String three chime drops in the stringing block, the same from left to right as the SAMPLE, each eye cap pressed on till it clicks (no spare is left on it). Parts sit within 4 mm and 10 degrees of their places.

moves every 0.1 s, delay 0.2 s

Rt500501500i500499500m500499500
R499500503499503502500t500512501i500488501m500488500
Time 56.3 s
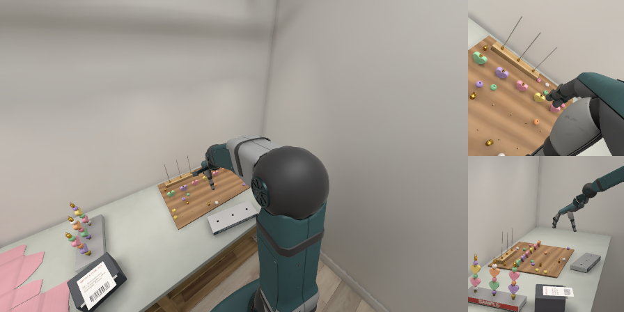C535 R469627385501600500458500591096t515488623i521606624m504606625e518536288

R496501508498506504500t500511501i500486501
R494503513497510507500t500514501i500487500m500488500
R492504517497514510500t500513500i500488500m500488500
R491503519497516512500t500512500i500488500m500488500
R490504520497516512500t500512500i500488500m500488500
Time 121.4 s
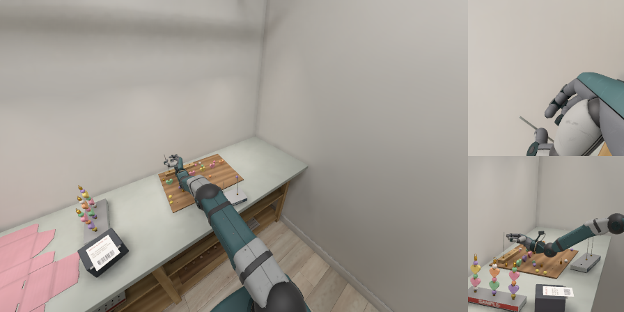C535 R394642448406487531531500595010t518529606i518565608m507544574e477608341

R498506501
R494512503
R492514503
R492510503500499500500
R492505503
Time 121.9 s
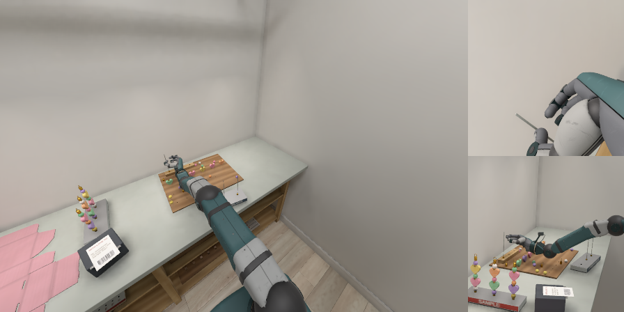C535 R393645449406488531531500595010t518529606i518565608m507544574e477612342

R492502503
hold
R499499501
hold
Rt500505500i501495500
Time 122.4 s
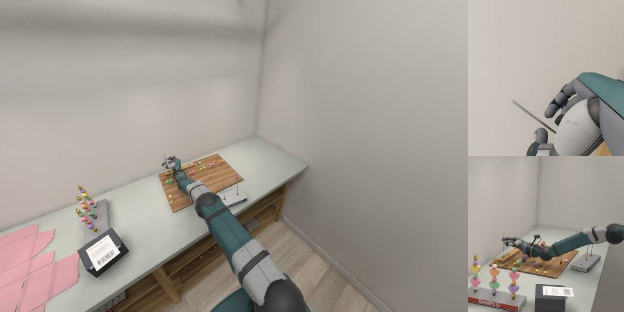C535 R389647450405488530530500595010t518529606i518565608m507544574e476620341

hold
Ri501495500
Rt500502500i500495500
Ri500495500
Rt500498500i501495500
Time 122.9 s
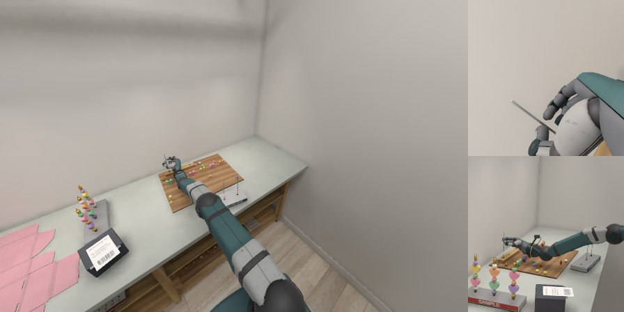C535 R389647450405488530530500595003t518533607i519560608m507544574e476620341

Rt500496500i501495500
Rt500500499i500499499
Rt500505498i500498498m500500497
Rt500505500i500498500m499500500
Rt500504501
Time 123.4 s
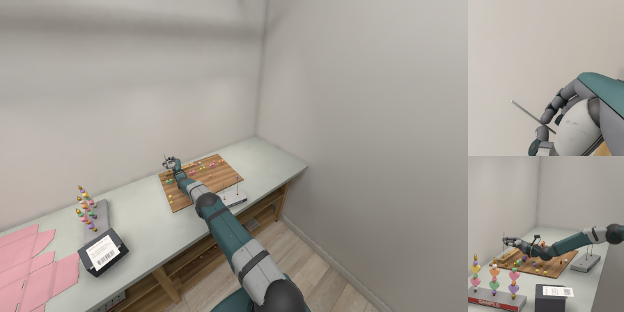C535 R389647450405488530530500595001t518532606i519553608m507544574e476620341

Rt500503501
Rt500504500m500500501
Rt500504500
Rt500502500
Rt500501499i500497498m500500499
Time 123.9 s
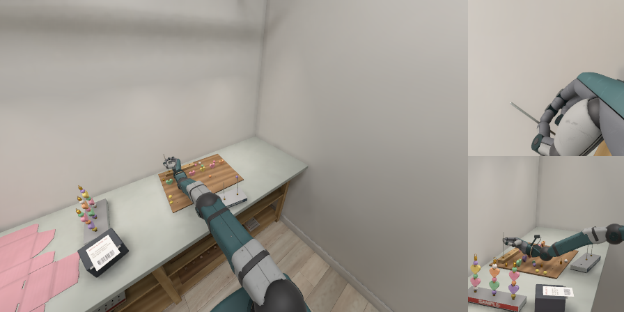C535 R389647450405488530530500595000t518538607i519552608m506544574e476620341

Rt500503498i501495497m500500497
R500494500
R500483500t500504498i501495497m500500497
R502472498m500500497
R504467496m500500497
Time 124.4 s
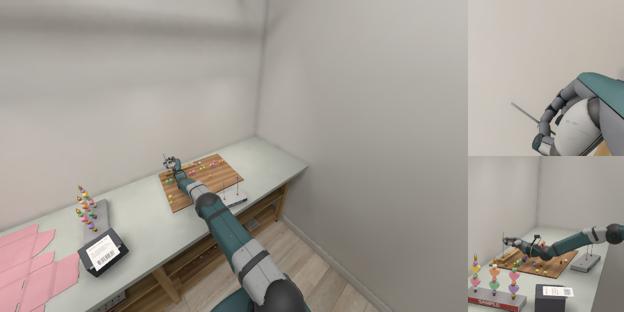C535 R389647450405488530530500595000t518539607i519552608m506544572e476620341

R513471489m500500497
R527480477500501500500
R539488467500502500500m500500497
R543493462500502500500
R541497462500502500500
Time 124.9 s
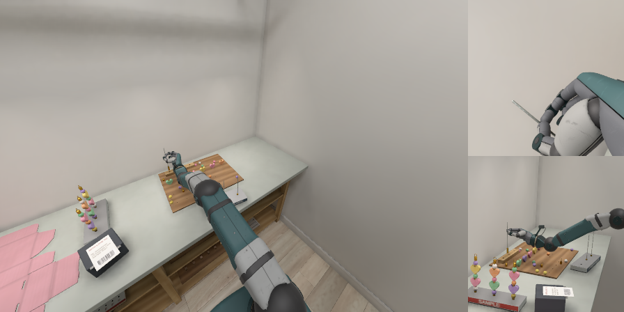C535 R393634447406487531531500595000t518539607i519552608m506544568e478598339

R540500462500502500500m500501498
R541503462500502500500
R541505462500502500500
R541507462500502500500
R541508463500503500500
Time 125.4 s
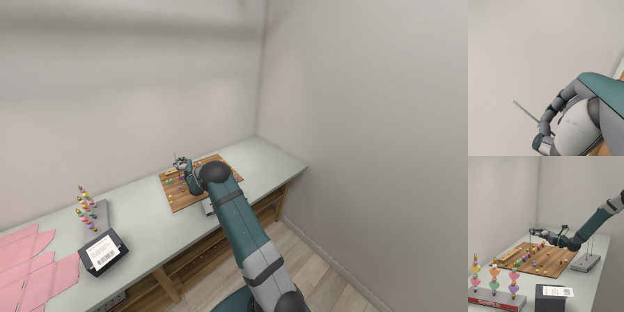C535 R417632427407488535535500594000t518539607i519552608m506545564e486575333

R542508463500503500500
R541508463501503501500
R541508462501503501500
R541509463500503500500
R541508463500504500500
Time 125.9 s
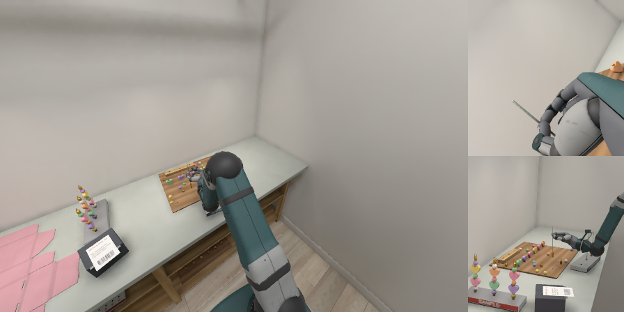C535 R439636408409488540540500592000t518539607i519552608m506545564e493565329

R542508463501504501500
R538507467501504501500
R530506473500503500500
R519505482500502500500
R509503492
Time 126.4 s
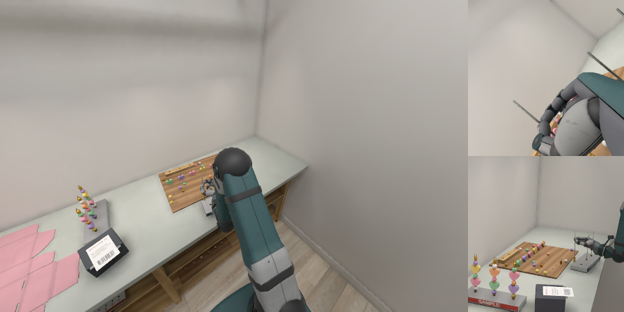C535 R461640389412488546546500589000t518539607i519552608m506545564e498561328

hold
hold
hold
R502501501500500500500
R504503503500501500500
R505504504
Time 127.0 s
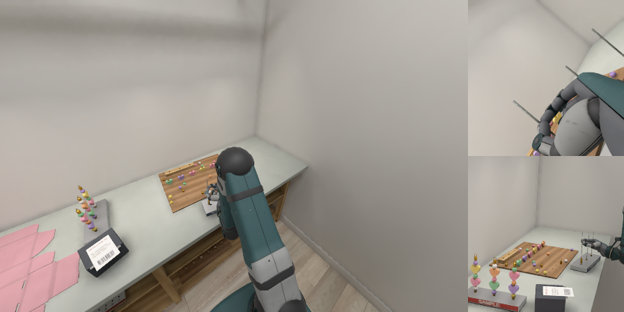C535 R466641385413488548548500588000t518539607i519552608m506545564e499562329

R504503503500501500500
R503503502
R501504501
R500504501
R500504500
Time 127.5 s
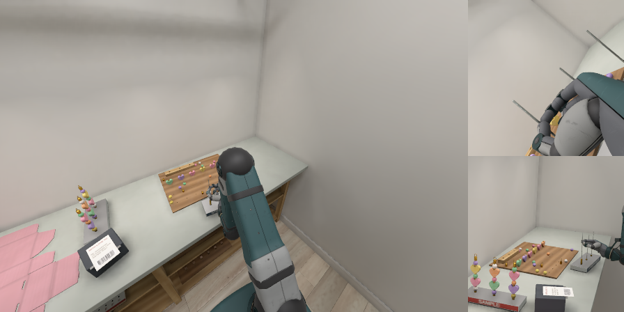C535 R467642386414488549550500587000t518539607i519552608m506545564e500563330

hold
hold
hold
R499501495
R499504491500499500500
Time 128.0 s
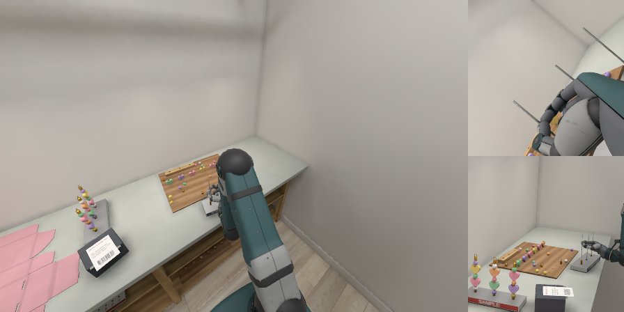C535 R468644386414488549550500587000t518539607i519552608m506545564e499565332

R499509492
R499512496
R499509499
hold
hold
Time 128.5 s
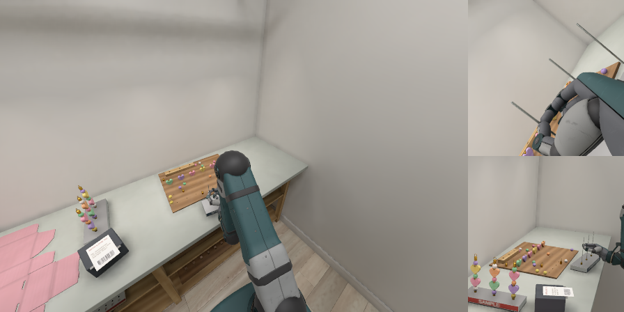C535 R467648383413488548549500587000t517539607i519552608m506545564e498568333

R500500500
Rt501503498i501497498
Rt500501499i500499499
Rt500499500i500501500
Rt500497500i499503500
Rt500494500i499506500
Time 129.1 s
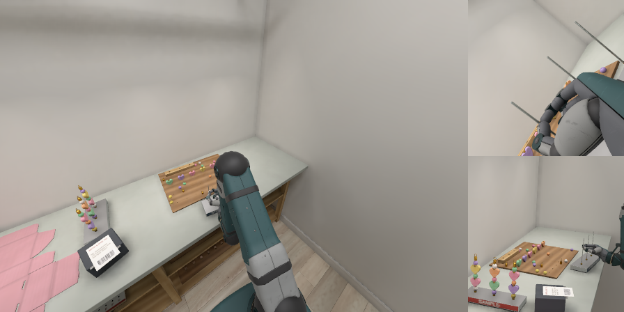C535 R467648384413488548549500587000t518539607i519552608m506545564e497569334

Rt500491500i499512500m500501503
Rt500493502m500499507
Rt500496500m500499506
Rm500499505
Rm500500504
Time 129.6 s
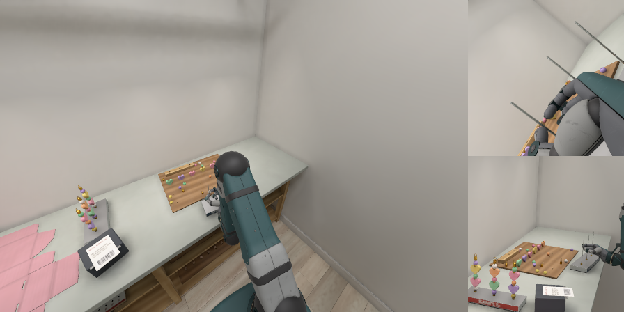C535 R467648384413488548549500587009t517530608i518564608m506544569e497569334

R500498500i500500499
R500486500m500500502
R500472500500500500500
R498457500499500498500
R494452501497499495500
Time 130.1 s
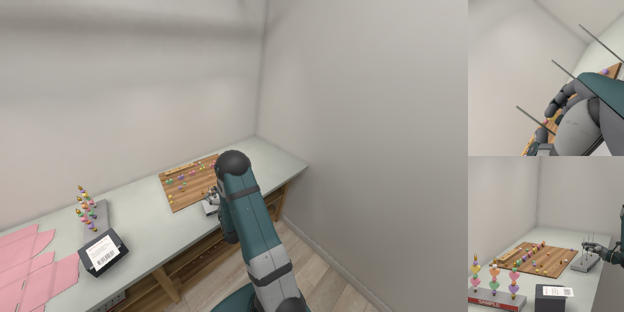C535 R467644383413488548549500587009t518529607i518565608m506544574e498567333

R488463503494498490500
R484480505492498485500
R482494507491497483500
R481499507491496482500
R481501506492495482500
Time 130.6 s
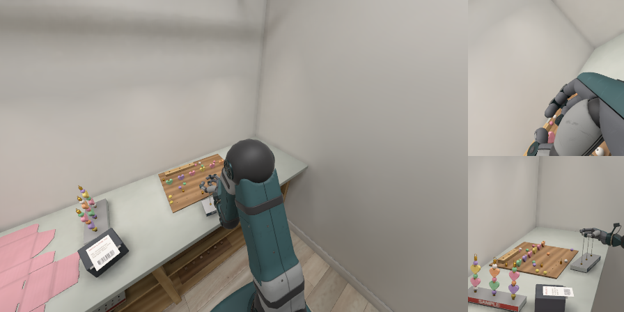C535 R462628385412506546547500589009t518529607i518565607m506544574e507546311

R481501506492495482500
R481501506492494483500
R481502507492494483500
R481503507493493482500
R481503507494492482500
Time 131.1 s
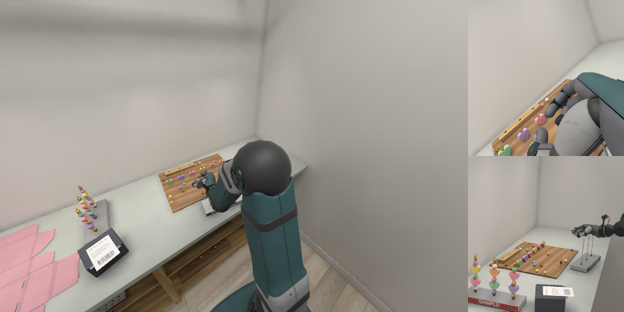C535 R453630388414535537539500592009t518529607i518565607m506544574e510541299

R482502507495492483500
R483502507495492484500
R485502505496492486500
R489501504497494489500
R494501502499496494500
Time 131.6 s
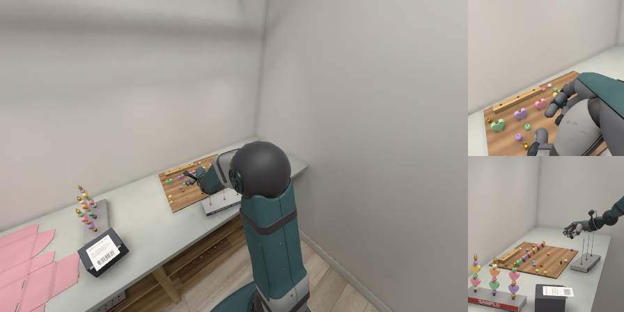C535 R443633391426565519525500597009t518529607i518565607m506544574e509540298

hold
R500500500500500500500
hold
B501500500
B509500500
B522500500
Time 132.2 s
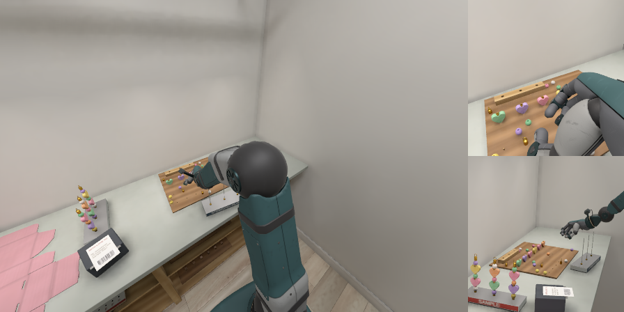C535 R441633392431571515521500598009t518529607i518565607m506544574e508541299

B531500500
B528500500
B515500500
hold
hold
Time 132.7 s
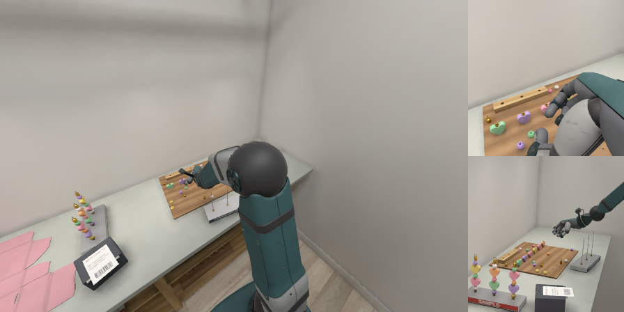C535 R441634391431571515521500598009t518529607i518565607m506544574e509541297

hold
hold
hold
hold
Rt500499501i499501502
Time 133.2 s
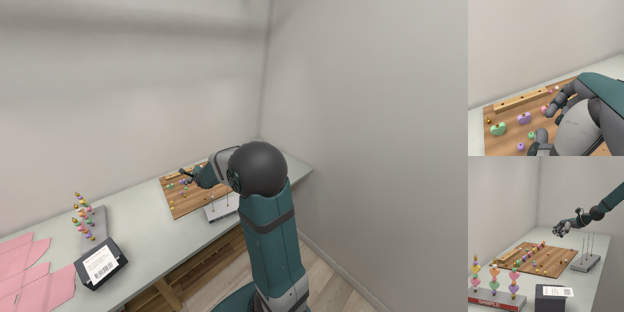C535 R441633392431571515521500598009t518529607i518565607m506544574e509541299

Rt501493509i498509511
Rt501479516i497524517
Rt500467515i498533513
Rt498468508i500526505
Rt498479501i501513500
Rt498491499i501507499
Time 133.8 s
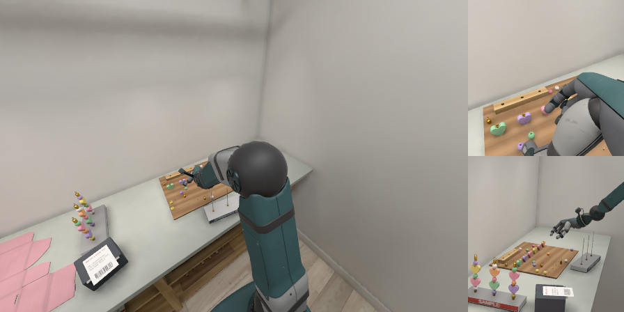C535 R441633392431571515521500598042t518509622i515589625m506544574e508541299

Rt498497499i500504499
hold
R497505497500498499500t500510501i500488501
R491513493499496496500t500511501i500488501
R485524488499492493500t500513501i500487501
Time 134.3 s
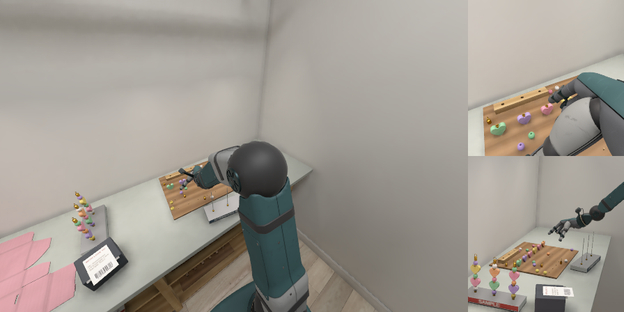C535 R441633392431571515521500598071t515488623i515605624m506544574e508541299

R479532484499489490500t500511500i500488500
R476537481499487488500t500511500i500487500
R475537480499486488500t500511500i500489500
R475536480500486489500t500511500i500488500
R476534481500486489500t500510500i500488500
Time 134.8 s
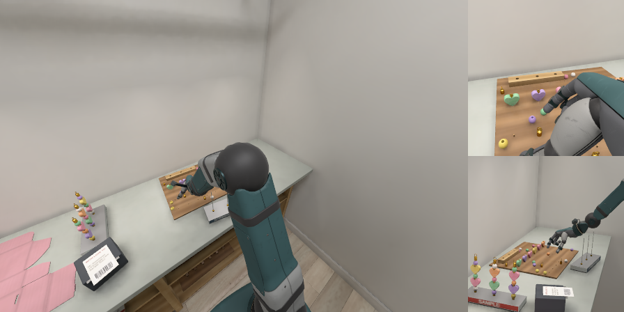C535 R432648384441581502503500600039t515508625i515582625m506544574e502544304

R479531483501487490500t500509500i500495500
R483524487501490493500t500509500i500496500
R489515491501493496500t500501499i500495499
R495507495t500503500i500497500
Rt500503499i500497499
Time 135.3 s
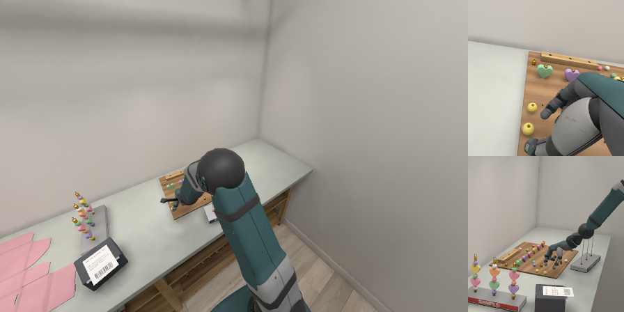C535 R423664376456589492482500598019t515522625i516570626m506544574e492551309

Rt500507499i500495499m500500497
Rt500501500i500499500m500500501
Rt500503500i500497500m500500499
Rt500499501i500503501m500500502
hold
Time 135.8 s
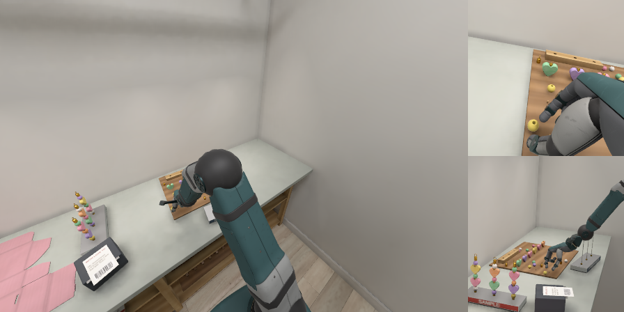C535 R422665375457590492480500598012t515527624i516565625m506544572e491552310

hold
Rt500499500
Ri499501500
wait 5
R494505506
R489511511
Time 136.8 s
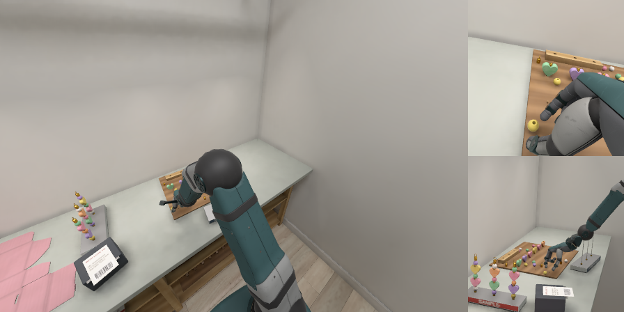C535 R422665375457590492480500598015t515525625i515568626m506544574e491552310

R490517510
R495517506
R499510502500500500500
hold
R500501500t499506500i500494500
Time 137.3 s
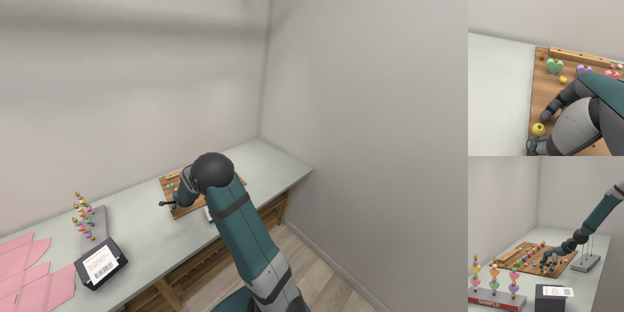C535 R418671379457590491480500598015t515525624i515568626m506544574e487556314

hold
Rt500506500i501494500
Rt500506500i501494500
Rt500506500i501494500
Rt499506500i500496500
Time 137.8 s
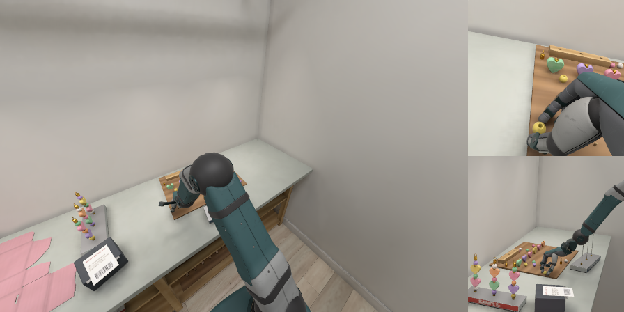C535 R418671379457590491480500598008t516529625i516562626m506544574e486557315

Rt499505498i500496498m500500499
Rt500507497i501494497m500500497
Ri501494498
Rm500500497
Rm500500497
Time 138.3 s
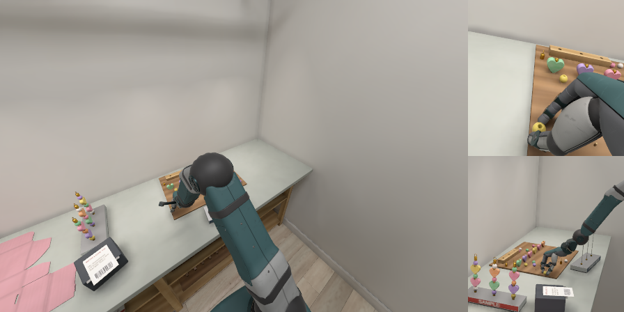C535 R418671378457590491480500598006t516531625i516560625m506544573e487557315

hold
Rm500500497
R500499500
R500489500
R503478501t500505499i501495499m500500498
R516470502500502500500t500504499i501496498m500500499
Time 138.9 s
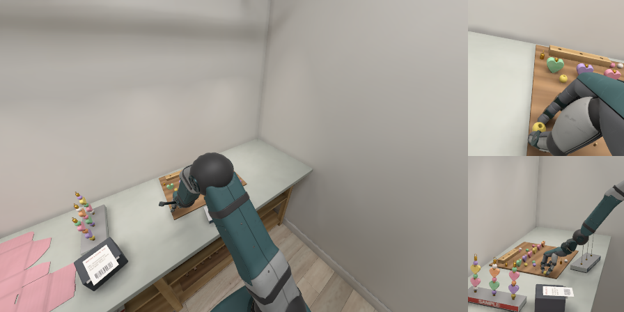C535 R418671379457590491480500598005t516531624i516560626m507544568e487557315

R531468503500505500500
R542469505500507500500i500496499m500500501
R546471505500508500500
R547472506500508500500
R548471506500509499500
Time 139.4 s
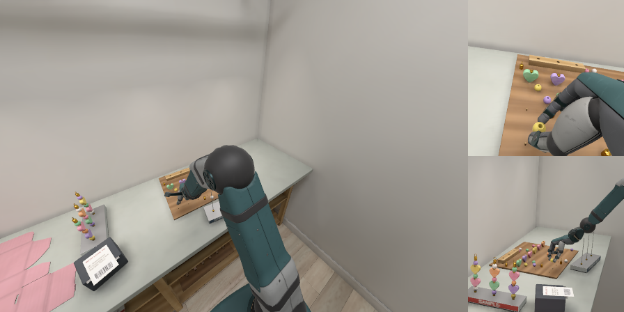C535 R431656380456590495487500599006t516531624i516560626m507544567e497548308

R548471506499509499500t500505499i501495498
R548471506499509499500i501494498
R548472506500510500500t500506499m500500499
R549472506500510500500
R550472506500510499500
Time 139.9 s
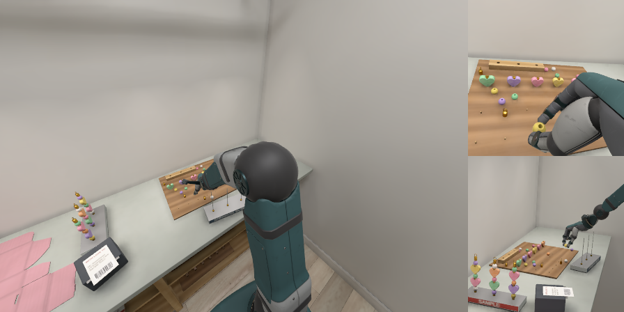C535 R455642383456590501503500600006t515531624i516560625m507544568e511539296

R550472506500510499500
R552476506500511499500
R553480507500512500500
R555487508500513500500
R557493508500513499500
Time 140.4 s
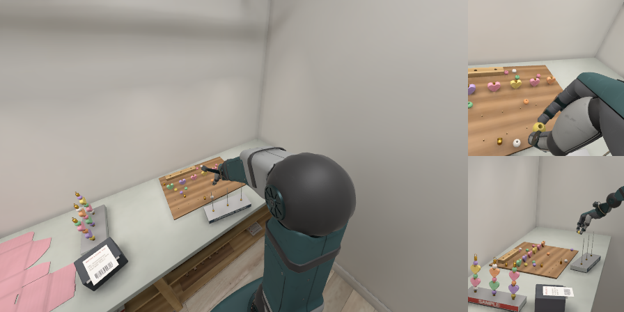C535 R479628385457590510522500598005t515531625i516560625m507544567e521535282

R558500507500513499500
R556506506500513499500
R548509505500511499500
R537509504500508499500
R522506502500505499500
